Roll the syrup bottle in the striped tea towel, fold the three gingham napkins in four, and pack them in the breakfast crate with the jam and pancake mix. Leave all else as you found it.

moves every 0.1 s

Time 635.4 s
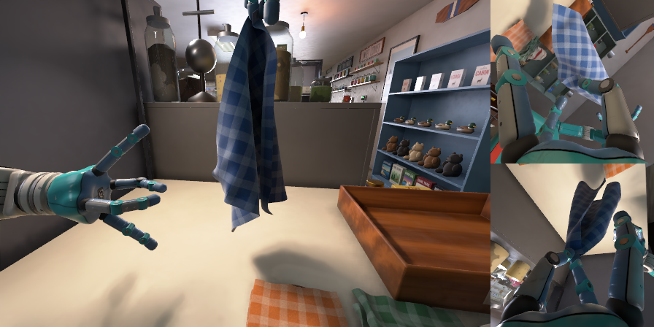C517 R507469324495590543401501486000t500495624i576500622m500503627r424500622e561407251 L469534317598508516483504599027t500520623i593500612m500480623r404500608e367503261 E509517

R500498499500502501500
hold
hold
hold
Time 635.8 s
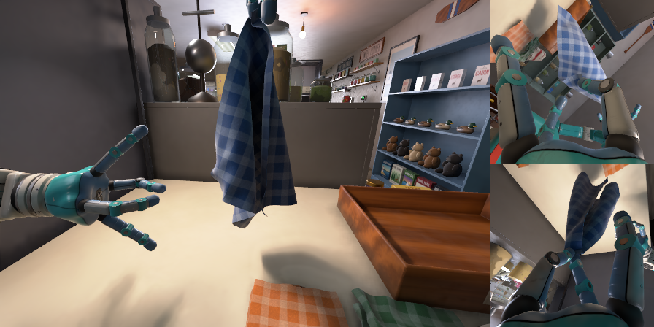C517 R507469324495590543401500488000t500495624i576500622m500503627r424500622e561407251 L469534317598508517483503598027t500520623i593500612m500480623r404500608e367504260 E509517

hold
hold
hold
hold
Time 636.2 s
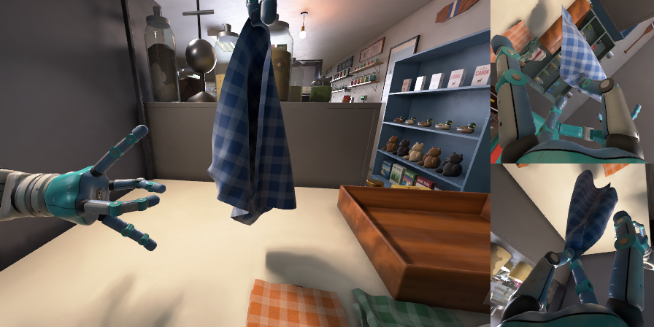C517 R507469324495590543401500488000t500495624i576500622m500503627r424500622e561407251 L469534317598508517483503598027t500520623i593500612m500480623r404500608e367504260 E509517

hold
hold
hold
hold
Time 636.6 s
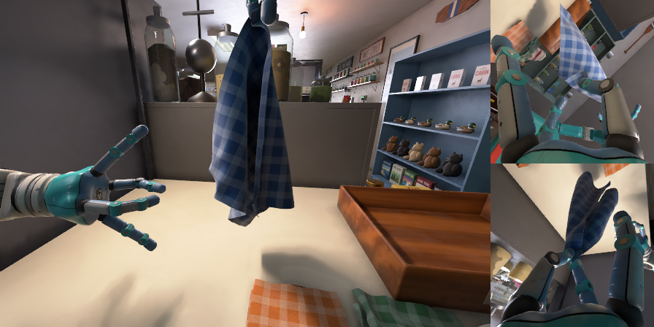C517 R507469324495590543401500488000t500495624i576500622m500503627r424500622e561407251 L469534317598508517483503598027t500520623i593500612m500480623r404500608e367504260 E509517

hold
hold
hold
hold
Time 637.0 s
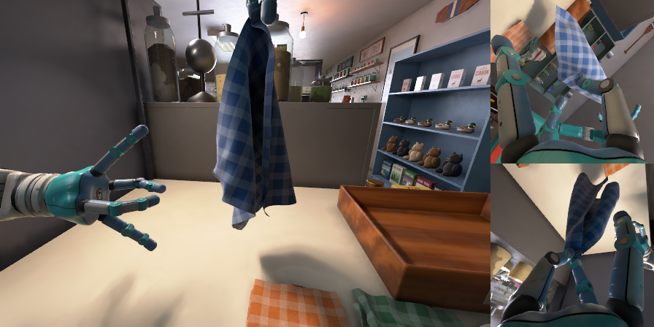C517 R507469324495590543401500488000t500495624i576500622m500503627r424500622e561407251 L469534317598507517483503598027t500520623i593500612m500480623r404500608e367504260 E509517

hold
hold
hold
hold
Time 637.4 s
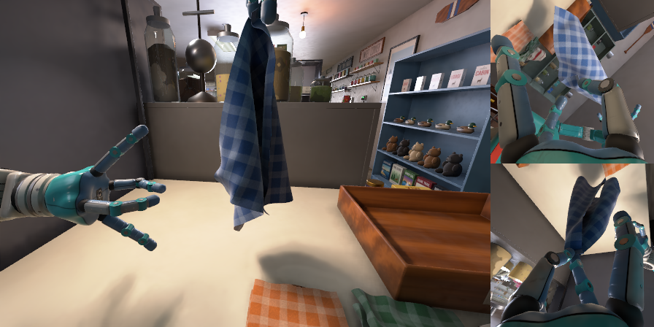C517 R507469324495590543401500488000t500495624i576500622m500503627r424500622e561407251 L469534317598507517483503598027t500520623i593500612m500480623r404500608e367504260 E509517

hold
hold
hold
hold
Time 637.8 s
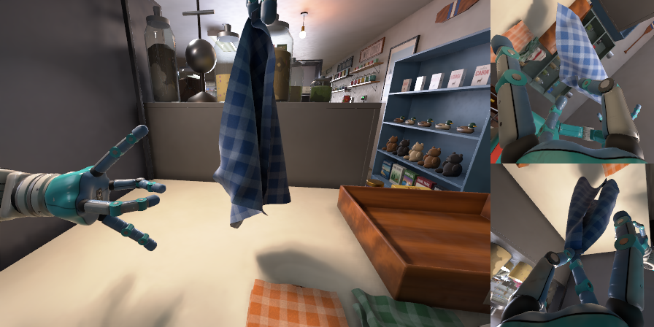C517 R507469324495590543401500488000t500495624i576500622m500503627r424500622e561407251 L469534317598508517483503598027t500520623i593500612m500480623r404500608e367504260 E509517

hold
hold
hold
hold
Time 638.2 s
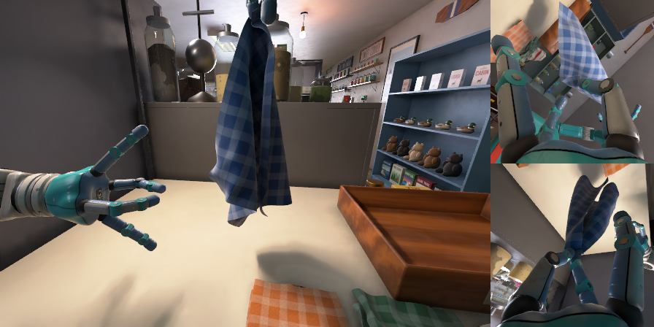C517 R507469324495590543401500488000t500495624i576500622m500503627r424500622e561407251 L469534317598508517483503598027t500520623i593500612m500480623r404500608e367504260 E509517

hold
hold
hold
hold
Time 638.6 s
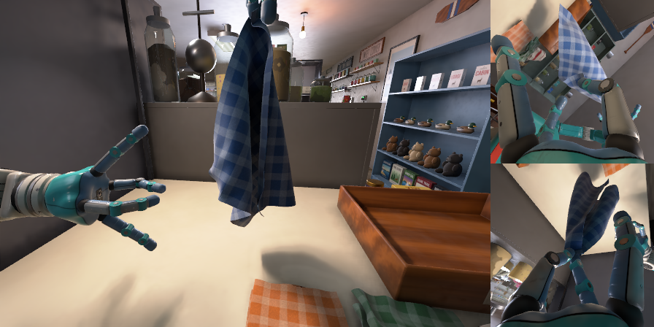C517 R507469324495590543401500488000t500495624i576500622m500503627r424500622e561407251 L469534317598508517483503598027t500520623i593500612m500480623r404500608e367504260 E509517

hold
hold
hold
hold
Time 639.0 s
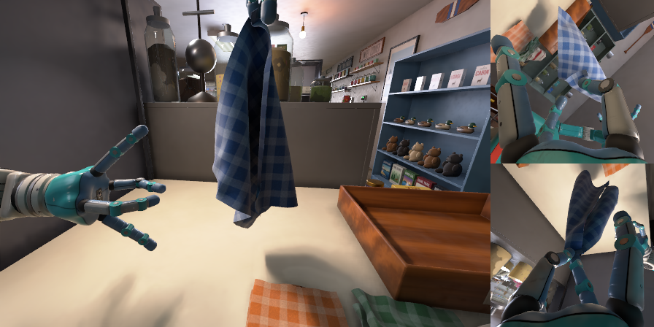C517 R507469324495590543401500488000t500495624i576500622m500503627r424500622e561407251 L469534317598508517483503598027t500520623i593500612m500480623r404500608e367504260 E509517

hold
R500499499500497499500
R500499499501493497500
R500499499501492496500
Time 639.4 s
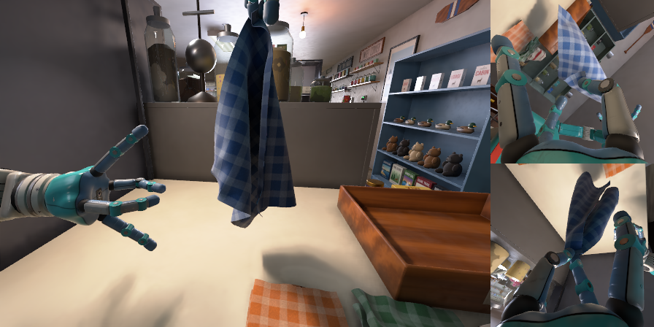C517 R507469324494590544402502483000t500495624i576500622m500503627r424500622e562408252 L469534317598508517483503598027t500520623i593500612m500480623r404500608e367504260 E509517

R499498499501492496500
R500498499501492496500
R500499499501492496500
R500499499501492496500
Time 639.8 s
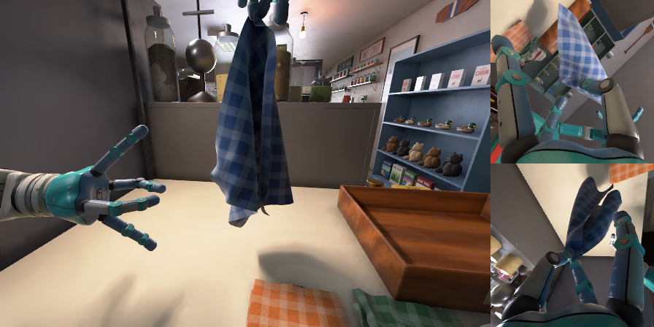C517 R507469324495590544405508471000t500496624i576500622m500503627r424500622e562408252 L469534317598508517483503598027t500520623i593500612m500480623r404500608e367504260 E509517

R500499499501492496500
R500498499501492496500
R500498499500492496500
R500499499500492496500
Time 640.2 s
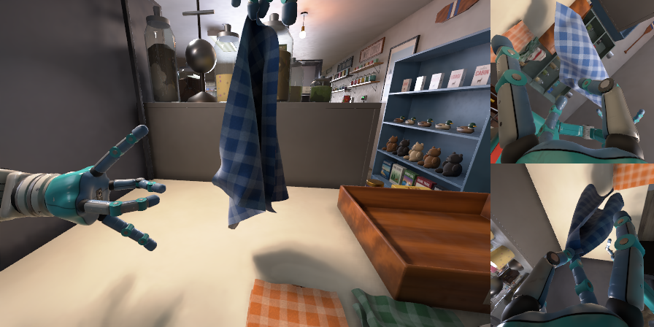C517 R507469324495590544409514460000t500496624i576500622m500503627r424500622e563408253 L469534317598508517483503598027t500520623i593500612m500480623r404500608e367504260 E509517

R500499500501492496500
R500499499501492496500
R500499499501491496500
R500499499501491496500
